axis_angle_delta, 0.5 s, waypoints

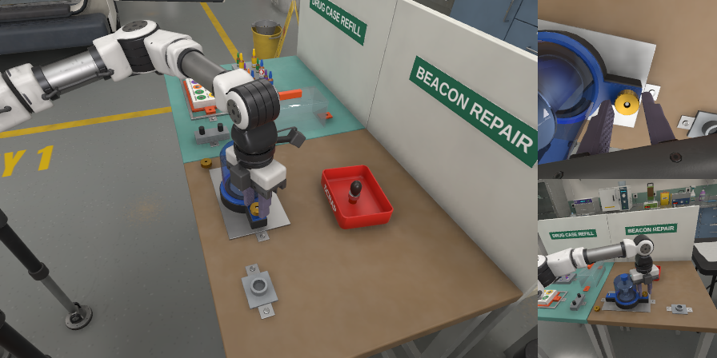R 680 -320 839, 1 1 -100, 24 -97 0, 33. Camera 481 -725 1322, 36 64 -68, 88 -48 1

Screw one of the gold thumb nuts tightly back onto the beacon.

position: 0.0 0.0 0.1; rotation: 0.00 0.00 1.00 39.8
